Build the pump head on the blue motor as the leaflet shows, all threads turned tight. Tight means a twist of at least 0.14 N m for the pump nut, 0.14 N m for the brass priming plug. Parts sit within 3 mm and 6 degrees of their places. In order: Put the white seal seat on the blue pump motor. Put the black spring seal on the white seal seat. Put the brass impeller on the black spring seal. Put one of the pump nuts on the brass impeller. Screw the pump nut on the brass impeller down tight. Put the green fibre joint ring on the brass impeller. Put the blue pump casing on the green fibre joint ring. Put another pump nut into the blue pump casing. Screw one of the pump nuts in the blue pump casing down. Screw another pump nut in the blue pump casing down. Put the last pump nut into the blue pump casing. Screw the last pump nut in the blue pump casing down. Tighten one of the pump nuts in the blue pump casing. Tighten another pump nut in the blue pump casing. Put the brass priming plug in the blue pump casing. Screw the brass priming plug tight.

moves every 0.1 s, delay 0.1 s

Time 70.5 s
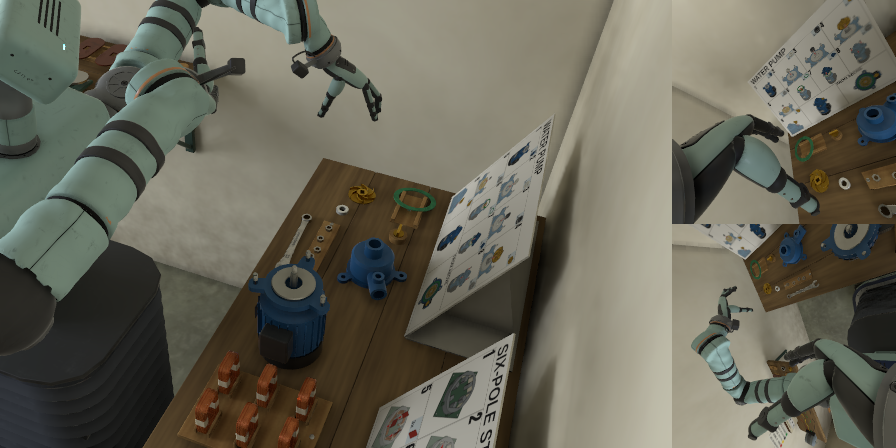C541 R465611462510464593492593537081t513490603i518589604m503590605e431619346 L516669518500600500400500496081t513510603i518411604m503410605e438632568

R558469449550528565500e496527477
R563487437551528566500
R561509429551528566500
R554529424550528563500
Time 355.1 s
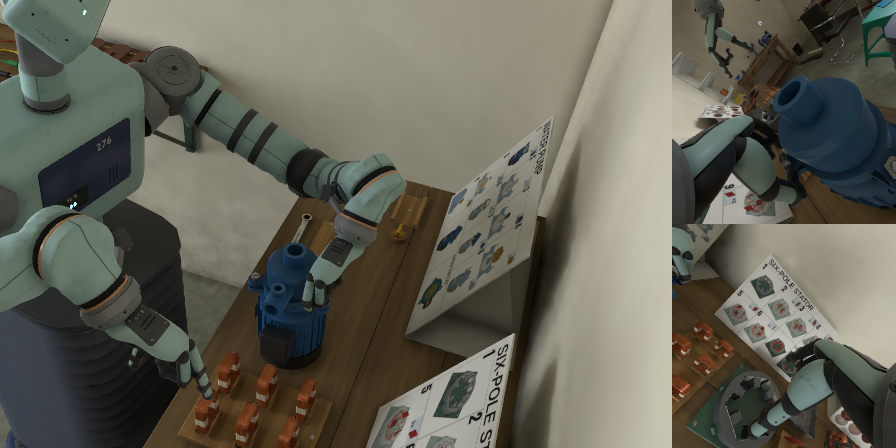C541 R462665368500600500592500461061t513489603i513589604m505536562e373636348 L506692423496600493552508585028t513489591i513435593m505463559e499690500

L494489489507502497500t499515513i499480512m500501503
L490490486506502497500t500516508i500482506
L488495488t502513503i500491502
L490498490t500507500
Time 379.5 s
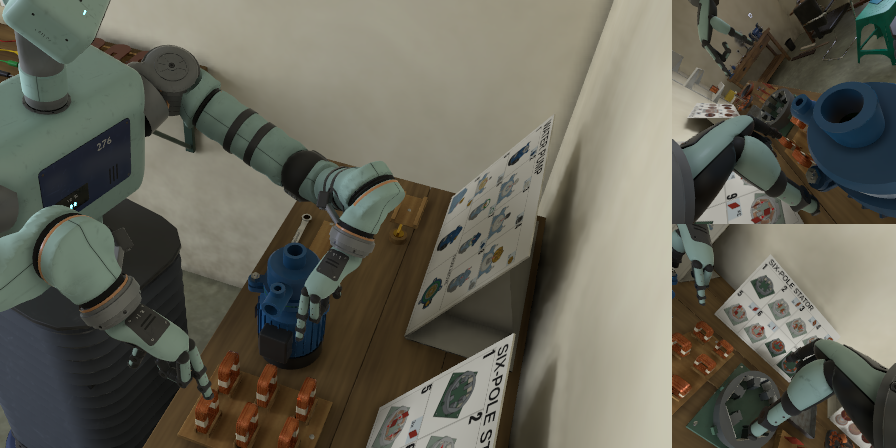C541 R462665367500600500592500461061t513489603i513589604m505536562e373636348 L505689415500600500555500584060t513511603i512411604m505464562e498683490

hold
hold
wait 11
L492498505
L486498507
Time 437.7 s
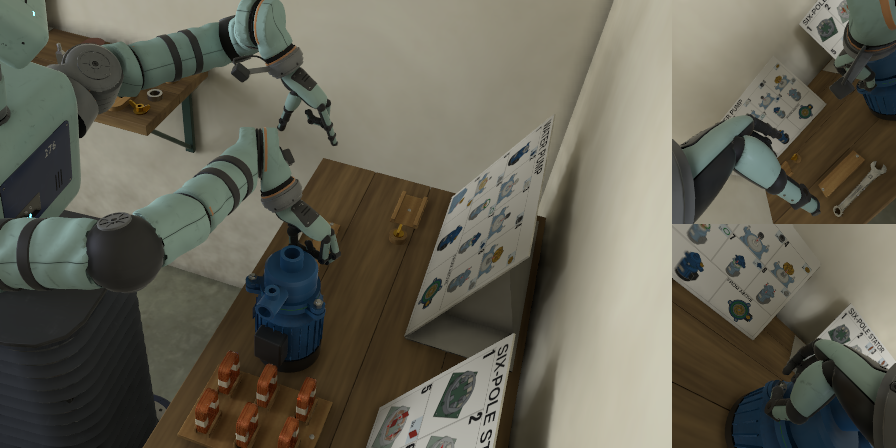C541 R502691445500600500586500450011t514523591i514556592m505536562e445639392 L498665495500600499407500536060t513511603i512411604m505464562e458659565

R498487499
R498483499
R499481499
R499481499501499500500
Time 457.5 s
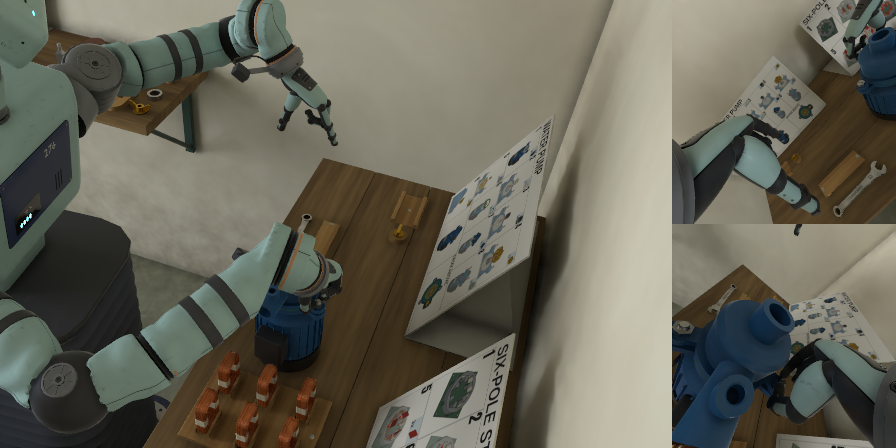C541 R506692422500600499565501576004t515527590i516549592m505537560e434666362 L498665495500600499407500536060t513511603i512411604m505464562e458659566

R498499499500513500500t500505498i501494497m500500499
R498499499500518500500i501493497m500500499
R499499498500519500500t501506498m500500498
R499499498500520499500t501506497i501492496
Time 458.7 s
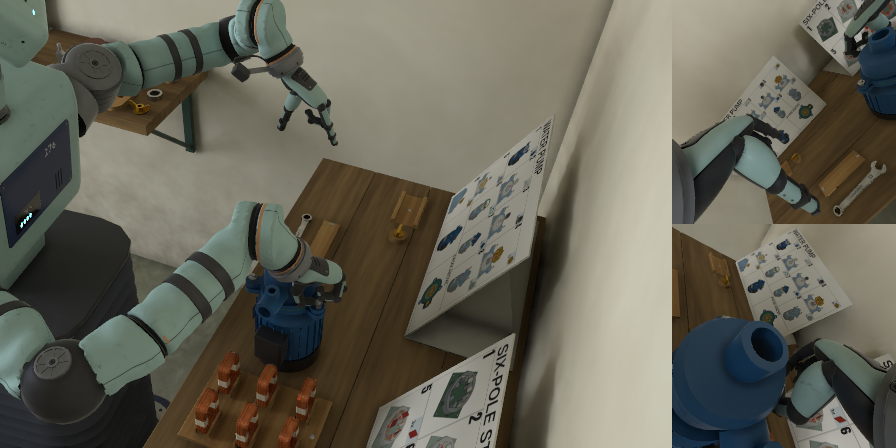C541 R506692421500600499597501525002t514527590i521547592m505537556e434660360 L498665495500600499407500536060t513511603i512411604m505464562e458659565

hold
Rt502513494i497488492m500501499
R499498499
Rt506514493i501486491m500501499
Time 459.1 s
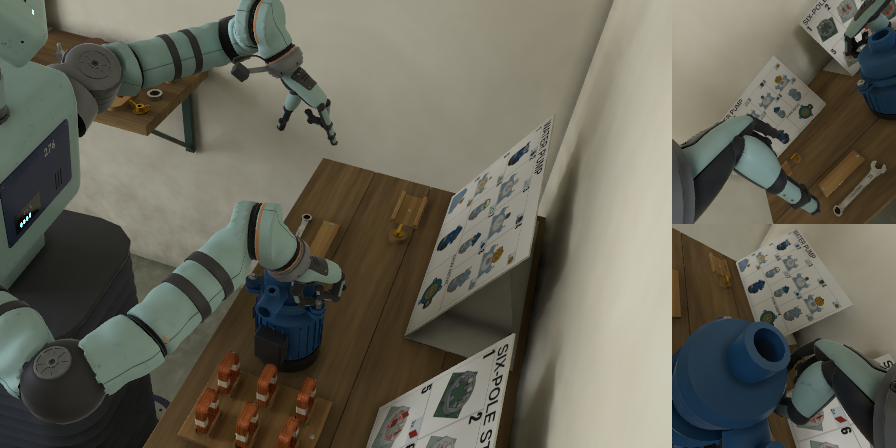C541 R506692422499600499597501525003t512527591i516548592m505537555e434660361 L498665496500600499407500536060t513511603i512411604m505464562e458659565

R499499497
Rt506516491i503485490m500500499
Rt504512494i502489493
Rt501504498i501496498
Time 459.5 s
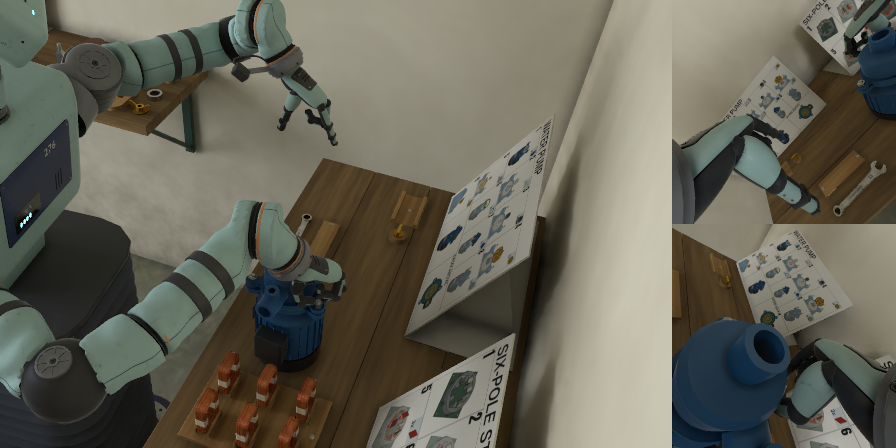C541 R506692422499600499597501526004t513527591i516548592m505538554e434660361 L498665495500600499407500536060t513511603i512411604m505464562e458659565

Rt499499500i499501500m500500501
Rt498498500i498502500
Rt499497500i499502500
Rt499496500i499503500
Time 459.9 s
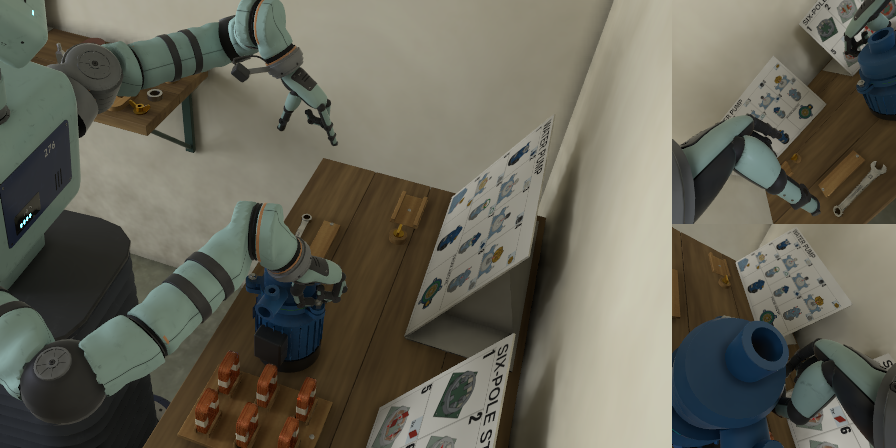C541 R506692421499600499597501525006t512526591i516550592m505538555e434660361 L498665495500600499407500536060t513511603i512411604m505464562e458659565

Rt500495500i499506500m500500501
Rt501498500i499505499m500499504
Rm500500505
Rt502501500m500500505
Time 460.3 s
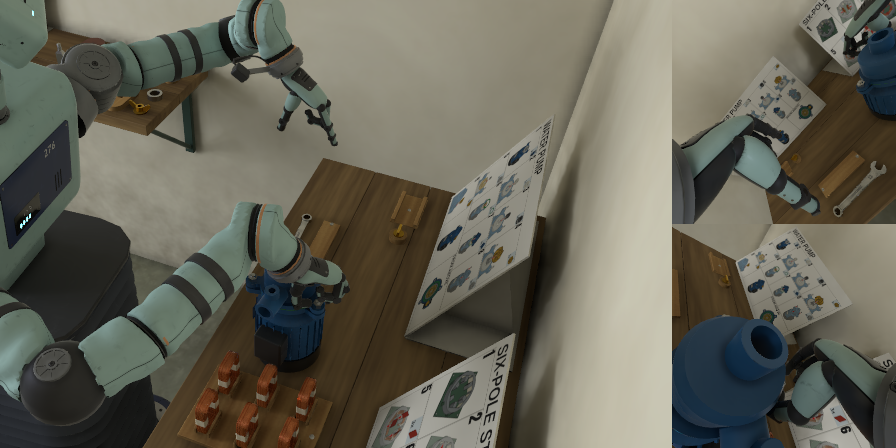C541 R506692421499600499597501525011t513522591i514555592m505537558e434660360 L498665495500600499407500536060t513511603i512411604m505464562e458659565

Rm500500504
hold
hold
R499499499500489500500
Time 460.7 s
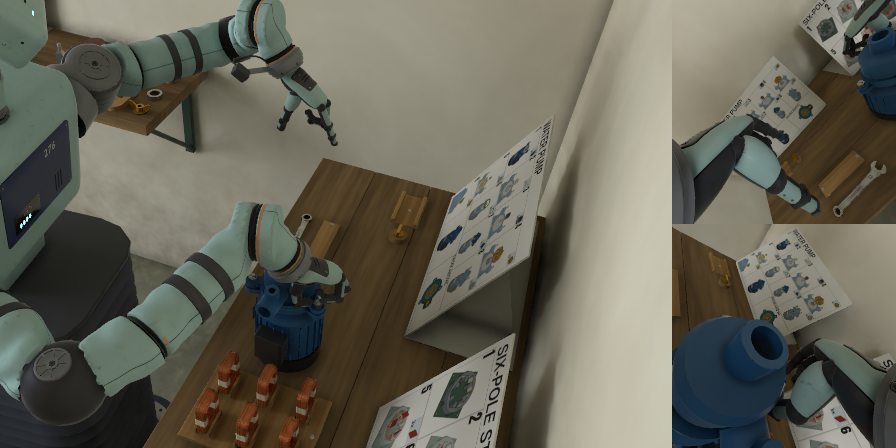C541 R506692421499600500597501525011t514523591i514556592m505537562e434660361 L498665495500600499407500536060t513511603i512411604m505464562e458659566

R499499500500478500500
R499499499500474500500
R499499500501474500500
R499499500501475500500
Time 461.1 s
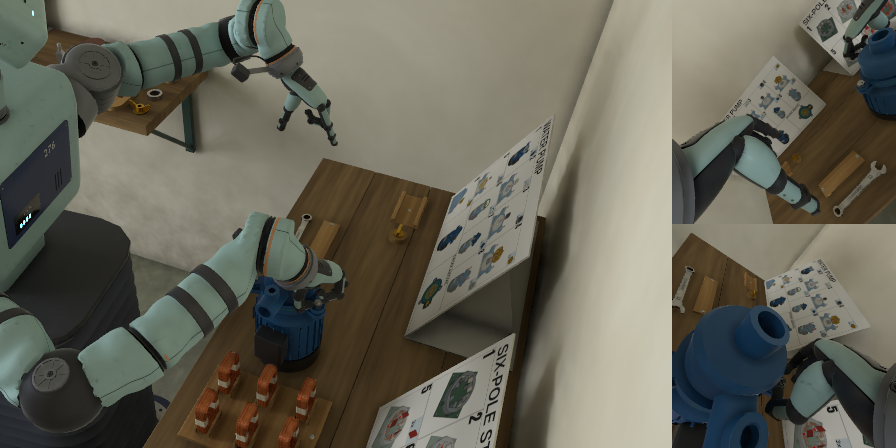C541 R506692421499600500581501559011t514523591i514556592m505537562e434663360 L498665495500600499407500536060t513511603i512411604m505464562e458659566

R498499500500478500500
R498498500500486499500
R499498500500493499500
hold
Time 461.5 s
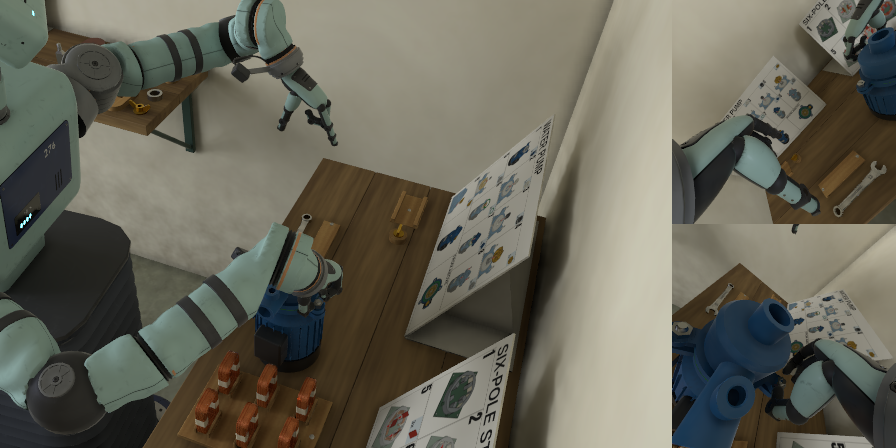C541 R506692422500600500565500576011t514523591i514556592m505537562e434665361 L498665495500600499407500536060t513511603i512411604m505464562e458659566

hold
hold
R498498499500507500500
R498498499500512500500
R498498500500508500500
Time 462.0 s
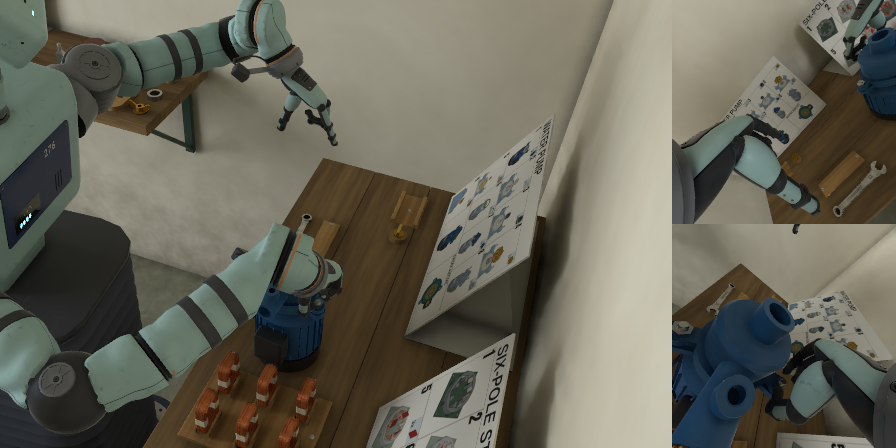C541 R506692421500600500568500573011t514523591i514556592m505537562e434665361 L498665495500600499407500536060t513511603i512411604m505464562e458659566

R498498500500503500500
R498499500
hold
Rt500501500i500498500
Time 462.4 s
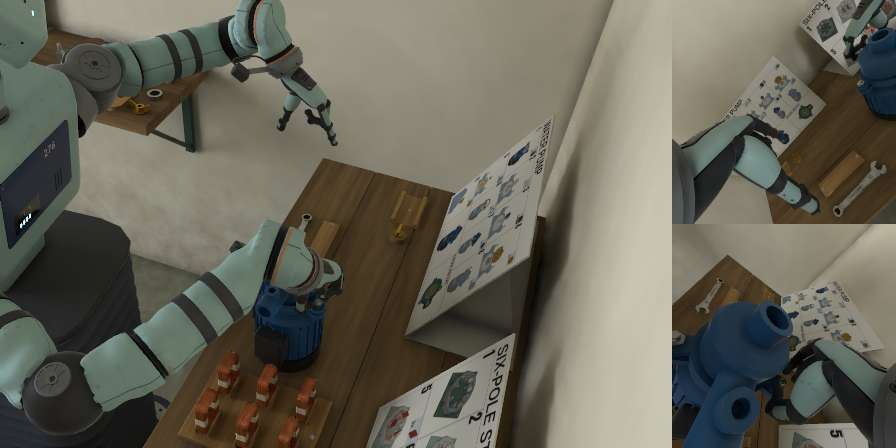C541 R506692421500600500574500568011t514523591i514556592m505537562e434664360 L498665495500600499407500536060t513511603i512411604m505464562e458659566

Rt501505500i501495500
hold
Rt500504500i500495500
Ri500495500
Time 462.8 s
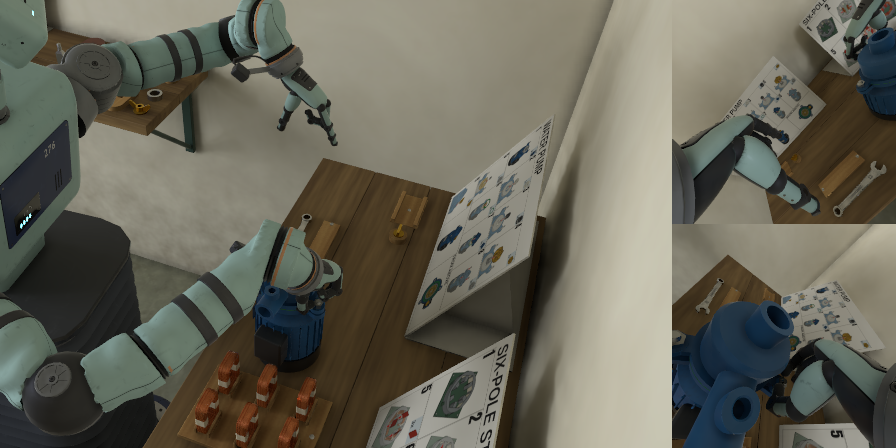C541 R506692421500600500574501568005t515527591i515551592m505537562e434664360 L498665495500600499407500536060t513511603i512411604m505464562e458659566

Ri501495500
Rt500498499i500499499
Rt501505497i502493496m500500499
R499499499500501500500t501507496i501492495m500500497
R499499499500508500500t501504498i501494497
R498499499500518500500t500507497i501492496m500500497
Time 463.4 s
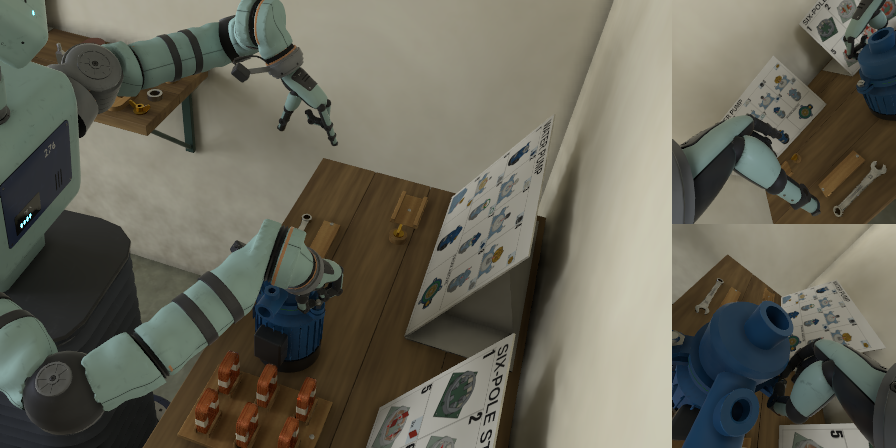C541 R506692422500600500575501566003t515527590i515549591m505537560e434664360 L498665495500600499407500536060t513511603i512411604m505464562e458659566

R498499498500523500500m500500497
R499499498500524499500t501508497i501491496
R499499498500525499500t502508496i502490495m500500498
R499499498500524500500t503509496
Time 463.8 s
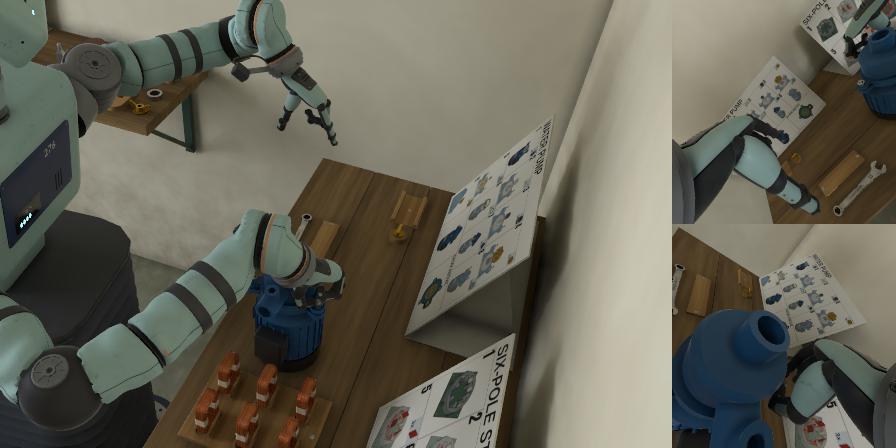C541 R506692422500600499593500537003t513527590i515549592m505537557e434660360 L498665495500600499407500536060t513511603i512411604m505464562e458659566

R499499497500516500500t503510496i502489494m500500499
hold
Rt504511495i501488493m500500499
Rt504512494
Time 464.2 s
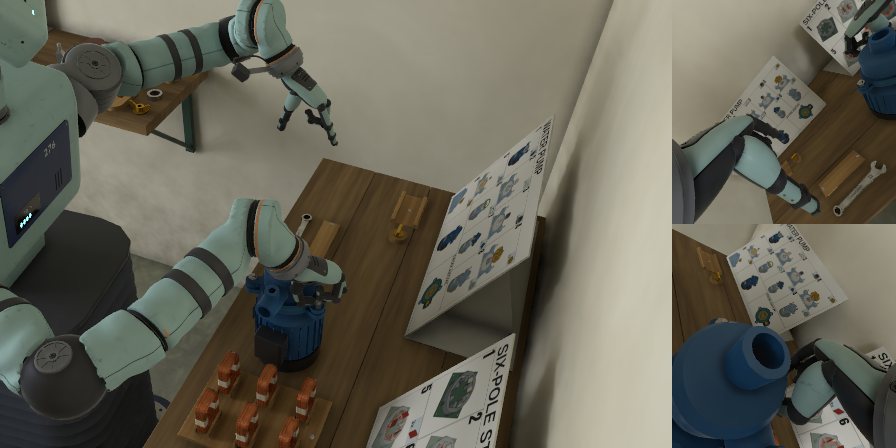C541 R506692422500600500598500518004t512527590i515549592m505537556e434658361 L498665496500600499407500536060t513511603i512411604m505464562e458659565

Rt505513493i503487492m500500499
hold
R498499499t505514492i503486491m500500499
R499499499
Rt505515492i503485490m500501499
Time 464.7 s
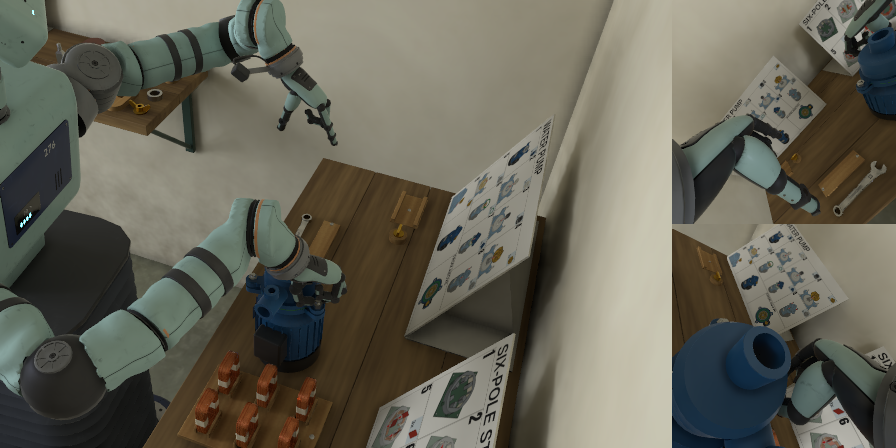C541 R506692421500600500598500518004t513527590i515549592m505537555e434658361 L498665495500600499407500536060t513511603i512411604m505464562e458659565

hold
Rt505517491i503484489m500500499
hold
hold
hold
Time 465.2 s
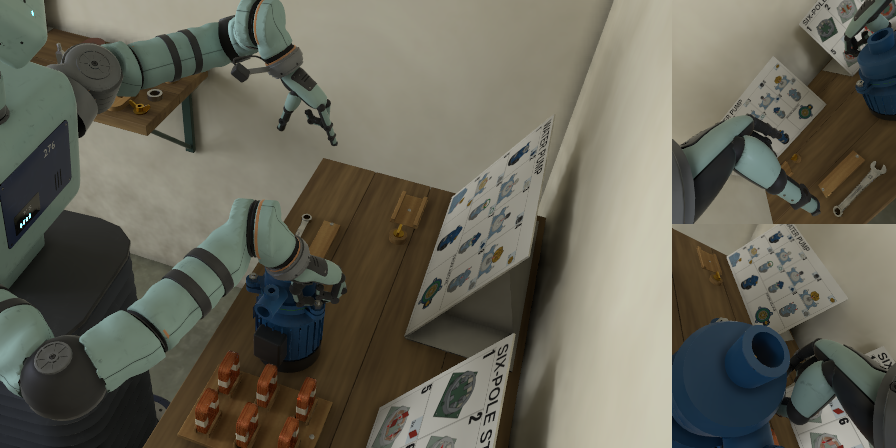C541 R506692421500600500598500519004t513527590i516549592m505537553e434658361 L498665495500600499407500536060t513511603i512411604m505464562e458659565

hold
Rt503511495i502489494
Rt501503499i501497499
Rt500499500i500501500
Rt499498500i498502500
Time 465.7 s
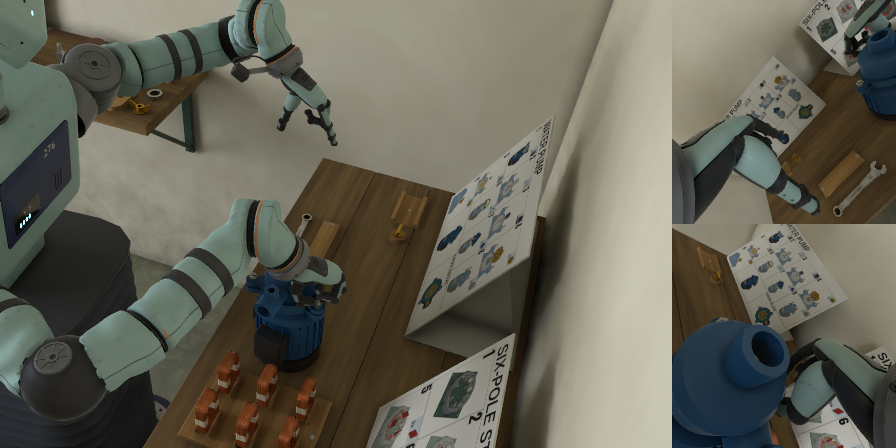C541 R506692421500600500598500519004t513527590i517548592m505537553e434658361 L498665495500600499407500536060t513511603i512411604m505464562e458659565

Rt500497500i499503500
Rt500496500i499504500
Rt500496500i499506500m500500502
Rt501499500m500500505
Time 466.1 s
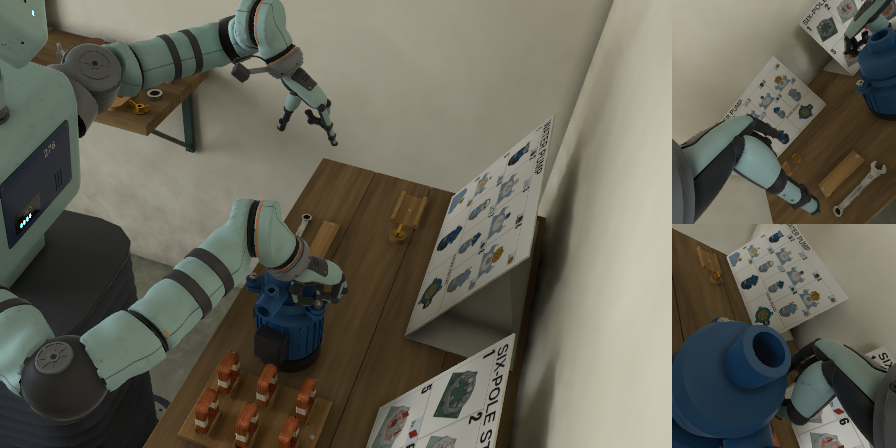C541 R506692421500600500598501518009t513523590i515552592m505537553e434658361 L498665495500600499407500536060t513511603i512411604m505464562e458659565

hold
Rm500500505
Ri500500499m500500504
Rm500499504
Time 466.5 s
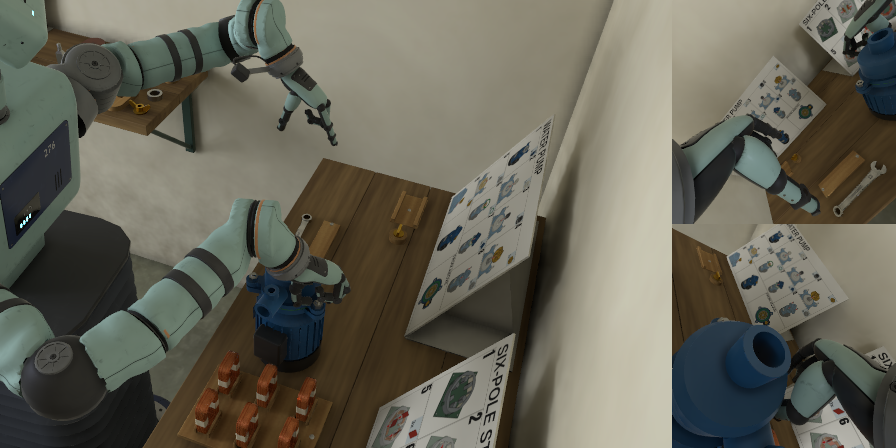C541 R506692421500600500598500518011t514523590i515556592m505537559e434658361 L498665495500600499407500536060t513511603i512411604m505464562e458659566

hold
hold
R498498499500488500500
R498499499500475500500
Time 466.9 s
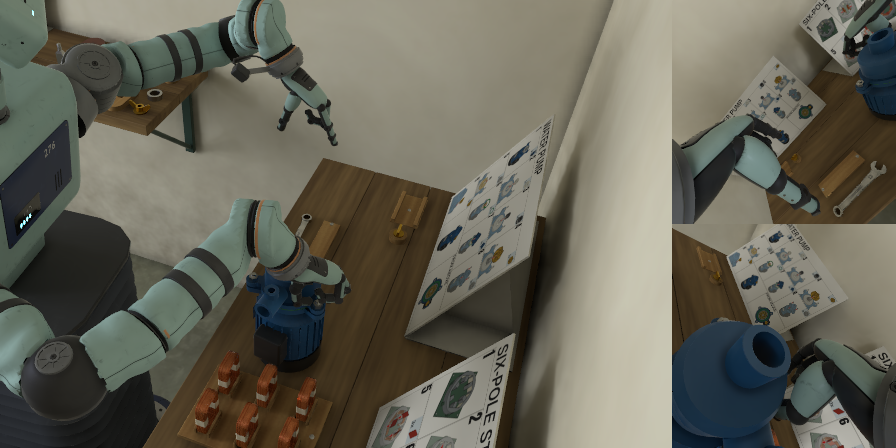C541 R506692421499600499598501521010t514523590i515556591m505536562e434659360 L498665495500600499407500536060t513511603i512411604m505464562e458659565

R499499499501471500500
R499499499501471500500
R498499500500472500500
R498498501500475500500
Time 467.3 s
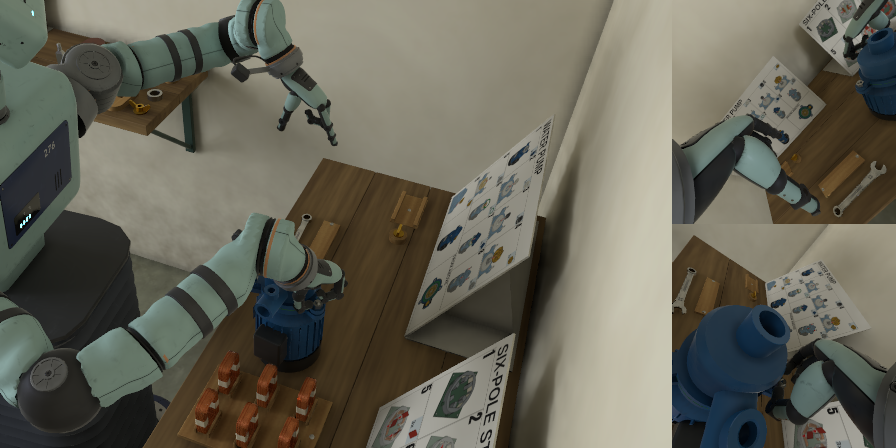C541 R506692421500600500580501561010t514523590i515556591m505536562e433663360 L498665495500600499407500536060t513511603i512411604m505464562e458659565

R499498500500484500500
R499499500500492500500
hold
hold
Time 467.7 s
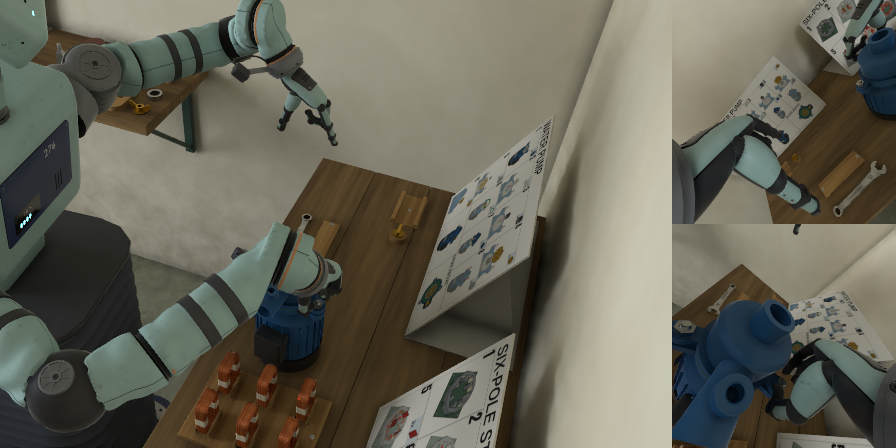C541 R506692422500600499565501576010t514523590i515556591m505536562e434665361 L498665495500600499407500536060t513511603i512411604m505464562e458659566

hold
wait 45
R497498499
hold
hold
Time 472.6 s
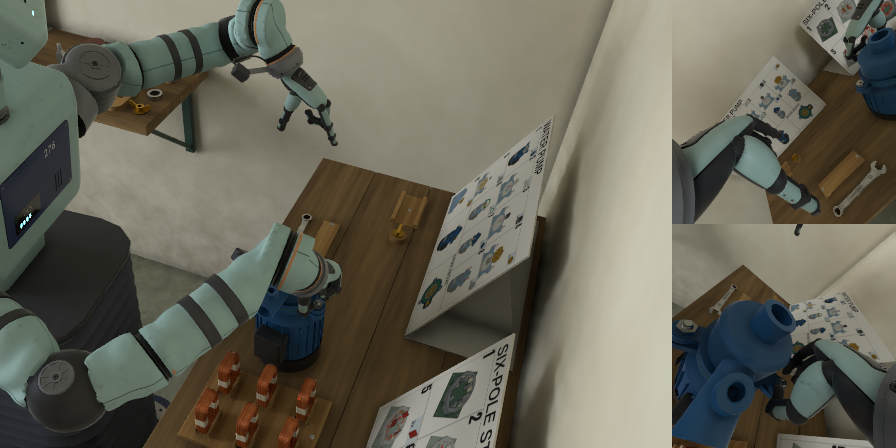C541 R505692421499600499565501576010t514523590i515556591m505536562e434664361 L498665495500600499407500536060t513511603i512411604m505464562e458659566

R498499500
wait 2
Rt501501500i500499500
Rt500505500i500495500
hold
Rt500504500i500495500
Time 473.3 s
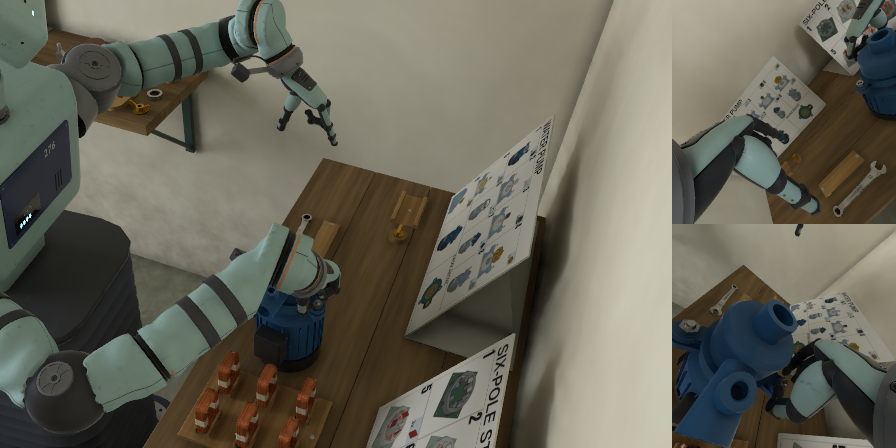C541 R505692421499600499565501576005t514526590i515552591m505536562e434665361 L498665495500600499407500536060t513511603i512411604m505464562e458659566

Ri501495500
Ri501495500
Rt500498499i500498499
Rt501505496i501493495m500500498
Rt502512493i503488491m500500497
Rt502514492i503485490
Rm500500497
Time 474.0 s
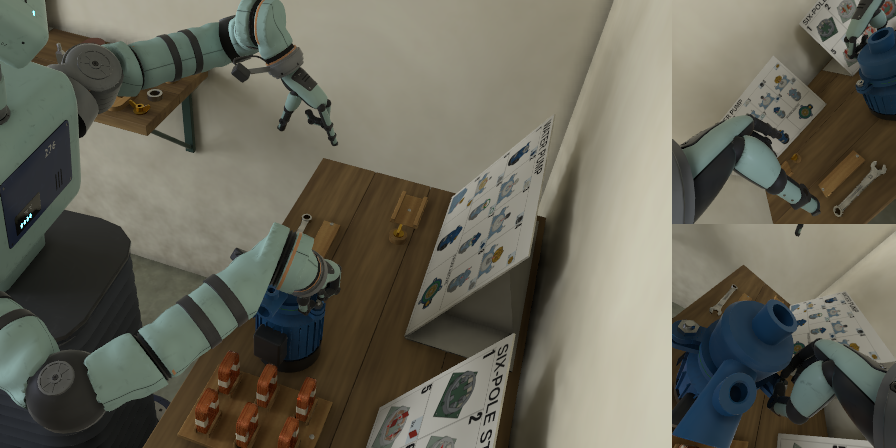C541 R505692422499600499565501576003t515527590i515550591m505536560e434665361 L498665495499600499407500536060t513511603i512411604m505464562e458659566

R498498499500508500500t502516492i504484490m500500497
R498498499500517500500
R499498499500521499500i503484490m500500497
R499498498500522499500
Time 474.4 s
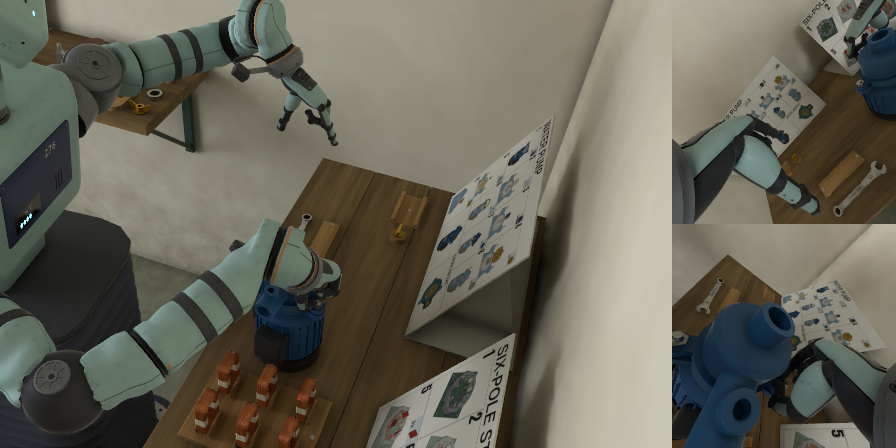C541 R505692422500600499579501561003t514528590i515549592m505536557e433663360 L498665495500600499407500536060t513511603i512411604m505464562e458659566

R499498498500522500500
R499499498500521500500m500500498
R499499498500522500500
R499499497500521500500
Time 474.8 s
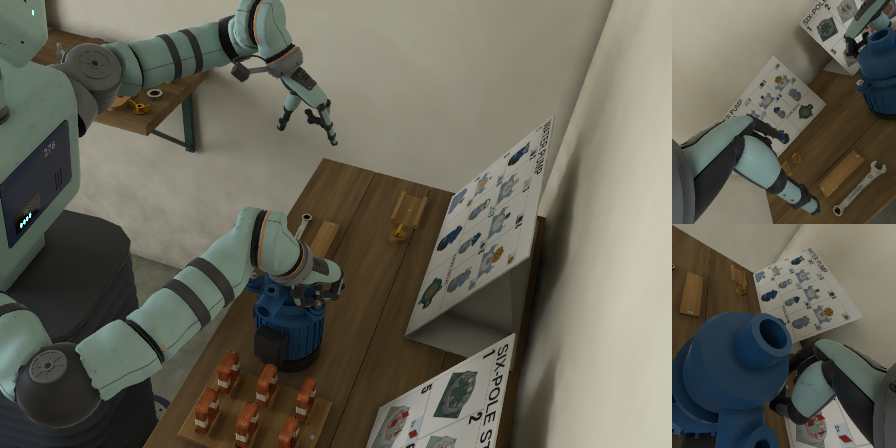C541 R505692422499600500595501532002t512528590i516549592m505536554e434659360 L498665495500600499407500536060t513511603i512411604m505464562e458659565

R500499497500514499500
R499499497500506499500m500501499
hold
hold
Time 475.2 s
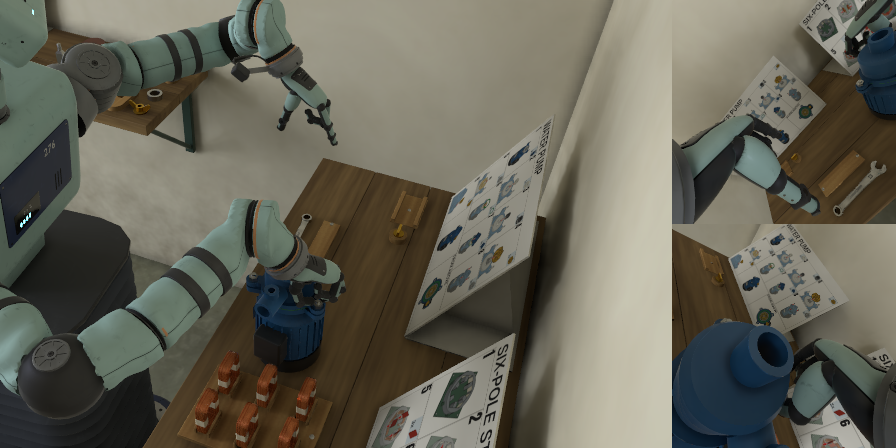C541 R505692422500600500598500519003t511528590i516549592m505537553e434657360 L498665495500600499407500536060t513511603i512411604m505464562e458659565

hold
R498499499
hold
Rt507516491m500501500
hold
R498498499
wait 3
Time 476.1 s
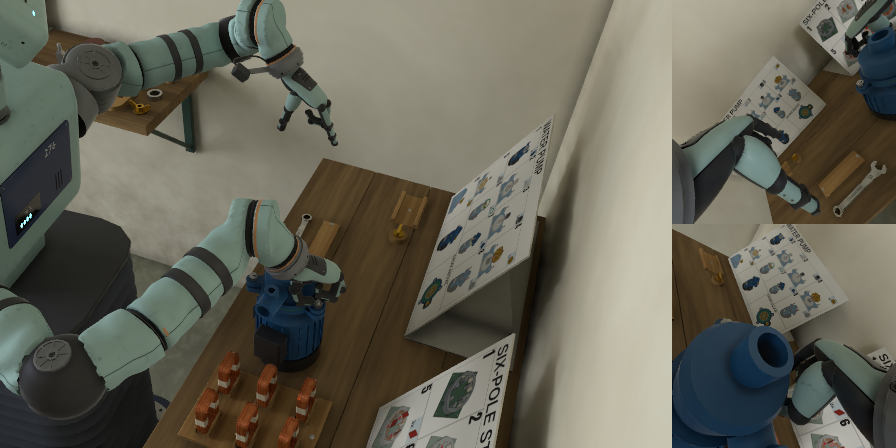C541 R505692422500600500598500519003t512528590i516549592m505538553e434657361 L498665495500600499407500536060t513511603i512411604m505464562e458659566

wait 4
Rt507516491i503485490
Rt504508496i501492496
Rt499500500i500499500
Rt499499500i500501500
Rt499498500i500502500
Rt500497500i500503500
Rt500496500i500504500
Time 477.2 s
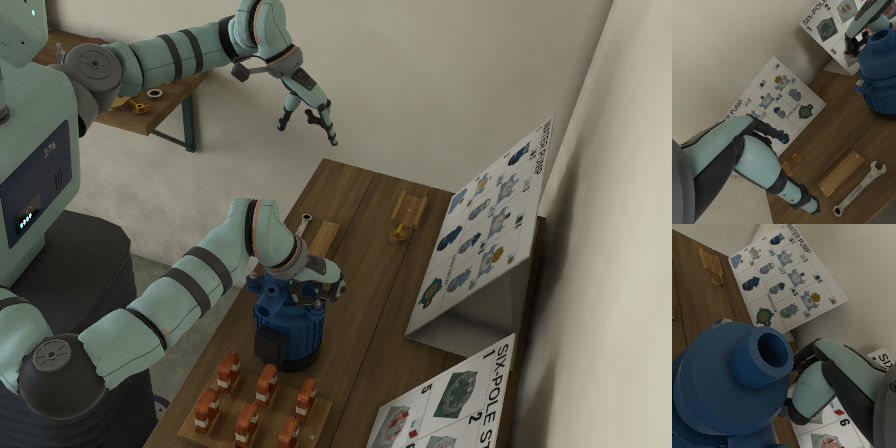C541 R505692422500600500598500519005t511527590i515550592m505538553e434657361 L498665495500600499407500536060t513511603i512411604m505464562e458659566

Rt501496500i499506499m500499504
Rt502498500i499504499m500500505
Rm500500505
Rt502500500m500500505
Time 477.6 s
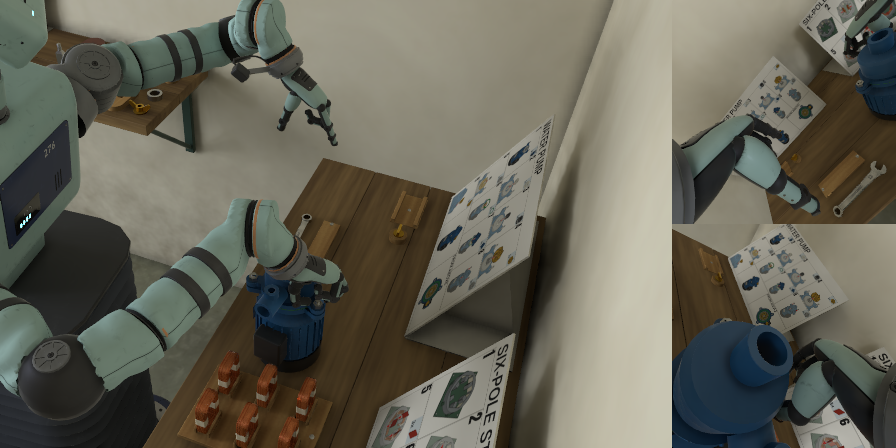C541 R505692422500600500598500519011t513523590i515556591m505538557e434657361 L498665495500600499407500536060t513511603i512411604m505464562e458659565

Rm500499504
Rm500499504
hold
hold
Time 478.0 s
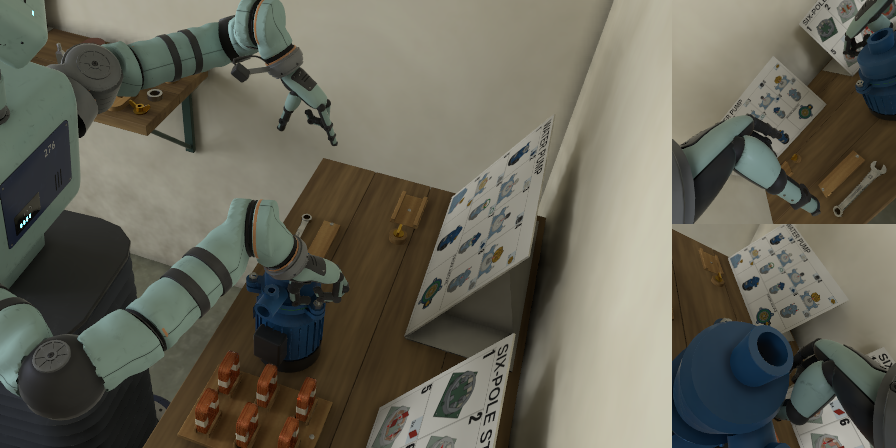C541 R505692422500600500598500519011t514523590i514556591m505537562e434657361 L498665495500600499407500536060t513511603i512411604m505464562e458659565

R499499499500487500500
R499499498500475501500
R499499497500472500500
R499499498500471500500
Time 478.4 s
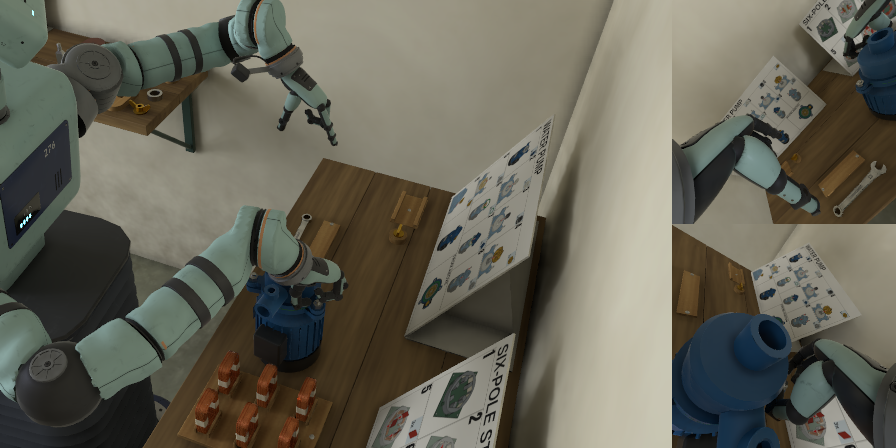C541 R505692421500600499588501547011t514523590i514556591m505537562e433660359 L498665495500600499407500536060t513511603i512411604m505464562e458659566

R498499500500472500500
R498499501501475500500
R498498500501483500500
R499498499500493500500
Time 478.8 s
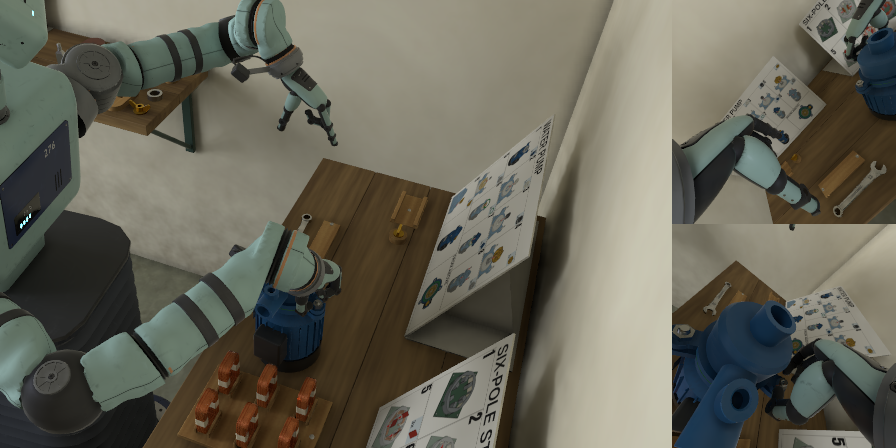C541 R505692421500600500566500575011t514523590i514556591m505537562e434664360 L498665495500600499407500536060t513511603i512411604m505464562e458659566

R499499500500498500500
R498499500
hold
hold
hold
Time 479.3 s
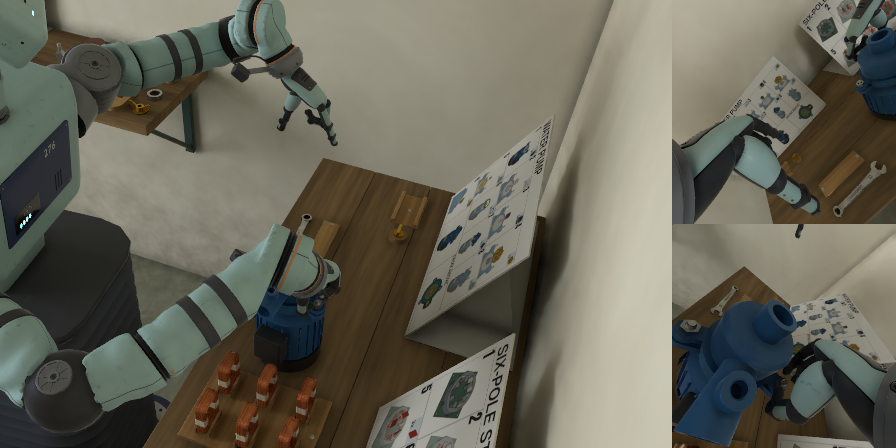C541 R505692421499600500564500577011t514523590i514556591m505537562e434664361 L498665495500600499407500536060t513511603i512411604m505464562e458659566

R499496500
R499492500
R498483500
R498473499500499500500
R499468499500493500500
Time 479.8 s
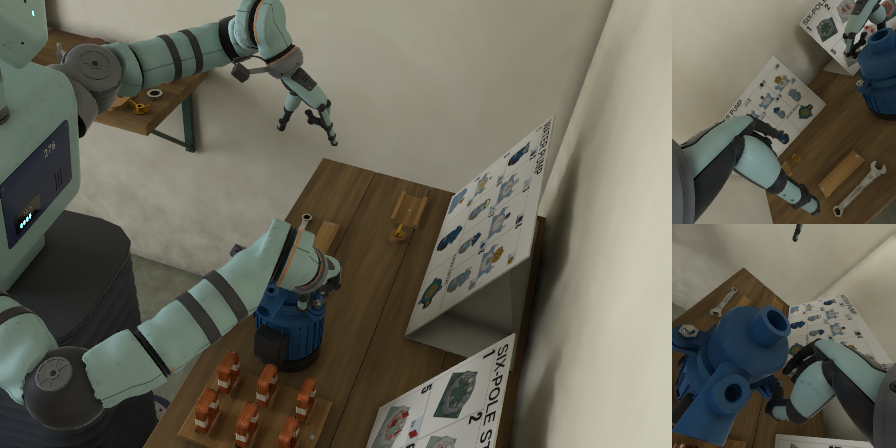C541 R505687421499600500564500577011t514523590i514556591m505537562e434660361 L498665495500600499407500536060t513511603i512411604m505464562e458659566

R498467500500487499500
R495468502500484499500
R491470504500484500500
R486473506500484500500
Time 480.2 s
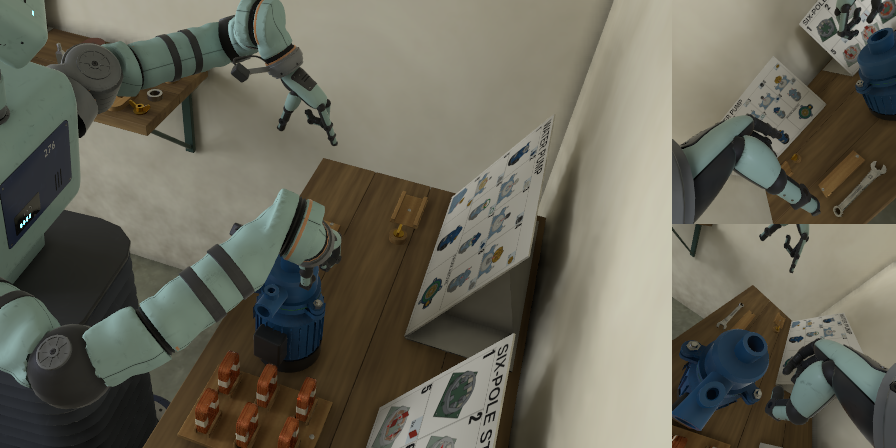C541 R504673422500600500548500588011t514523590i514556591m505537562e437653365 L498665495500600500407500536060t513511603i512411604m505464562e458659566

R481478509500484500500
R476485511500484500500
R473491512500484500500
R472498513500484501500
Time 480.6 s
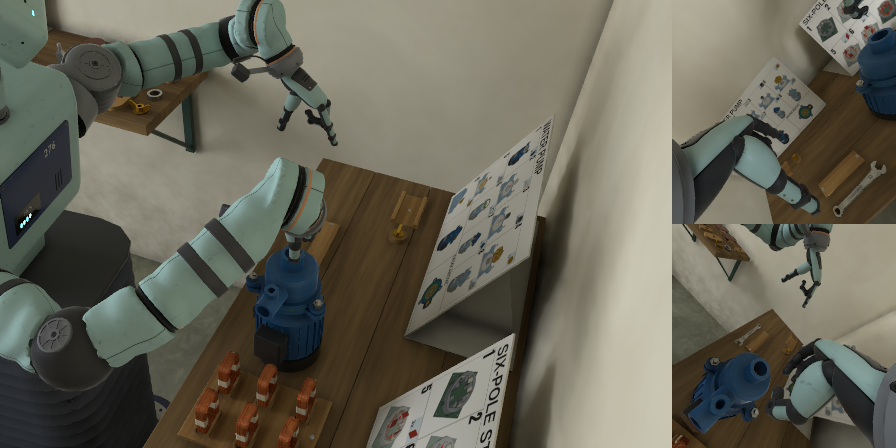C541 R495665426501600500525500597011t514523590i514556591m505537562e437651365 L498665495500600499407500536060t513511603i512411604m505464562e458659566

R472504513500484501500
R475511511500484500500
R479518509500484500500
R484524507500484501500
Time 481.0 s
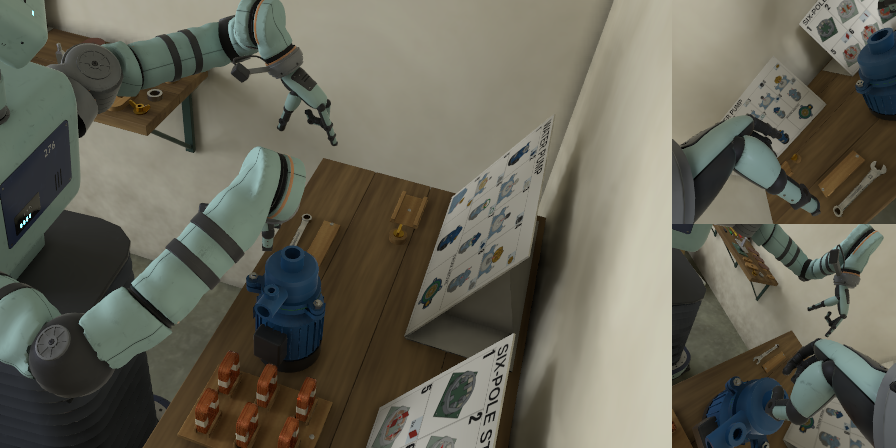C541 R484669432501600499500501600011t514523590i514556591m505537562e437655365 L498665495500600499407500536060t513511603i512411604m505464562e458659565

R489527505501485501500
R494528502501491501500
R497527500500497500500
R498520500
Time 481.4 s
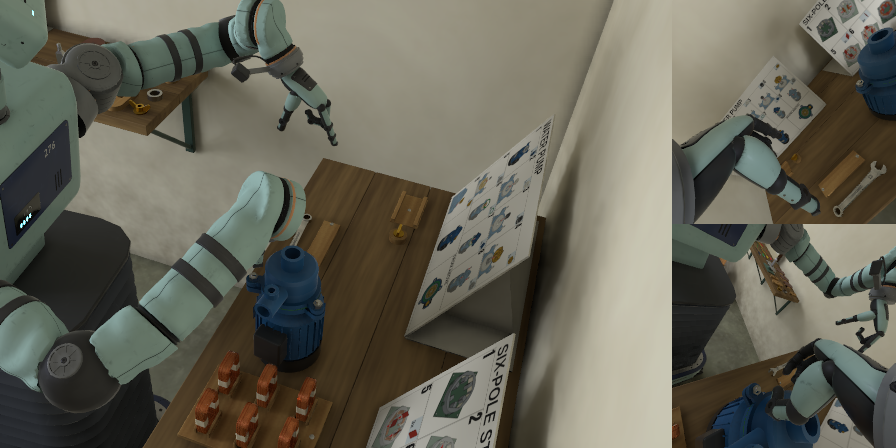C541 R481681433500600500483500599011t514523590i514556591m505537562e437664365 L498665495499600499407500536060t513511603i512411604m505464562e458659565

R498511499
R499504499
R499501500
hold
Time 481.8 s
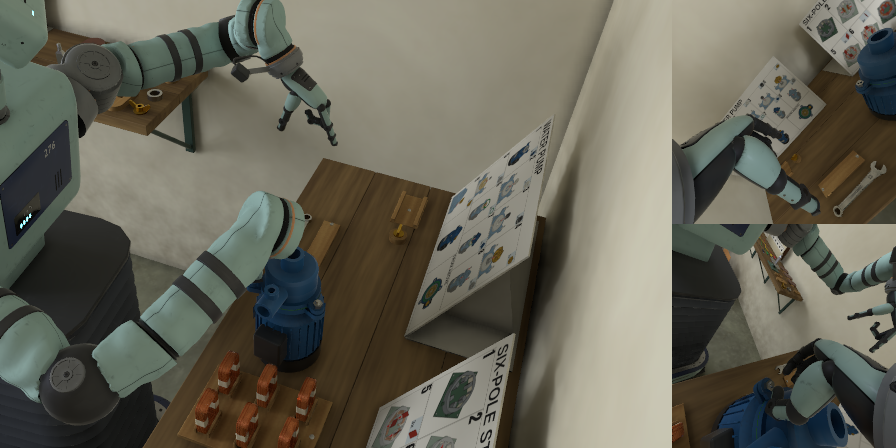C541 R481686433501600500482500598011t514523590i514556591m505537562e436666365 L498665495500600499407500536060t513511603i512411604m505464562e458659566

hold
R499498499
hold
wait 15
R498499500500494500500
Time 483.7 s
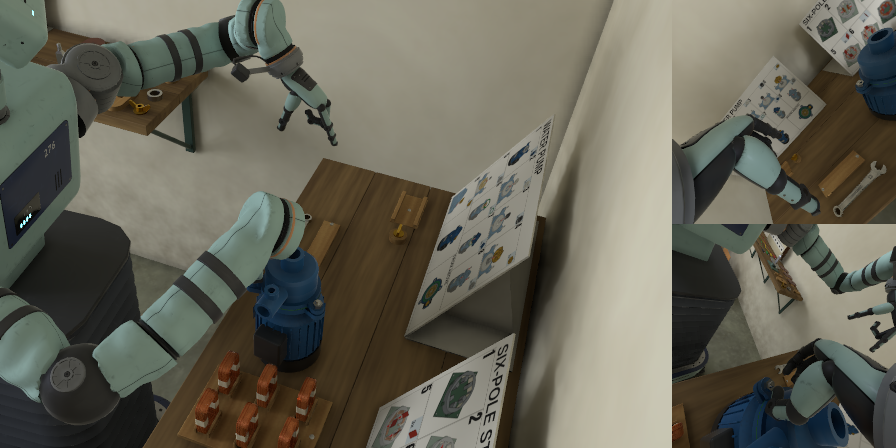C541 R481686433501600500483500598011t514523590i514556591m505537562e436666365 L498665495500600499407500536060t513511603i512411604m505464562e458659566

R498499500500488501500
R498502499500487501500
R497505499500487500500
R497505499500487500500
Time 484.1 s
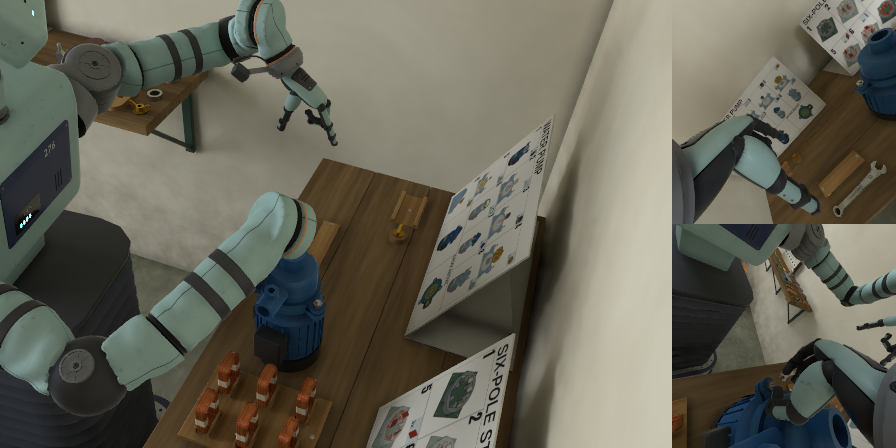C541 R480688433500600500464500593011t514523590i514556591m505537562e438666368 L498665495500600499407500536060t513511603i512411604m505464562e458659565

R497505500500487500500
R497505500500492500500
R497505499
R498504499
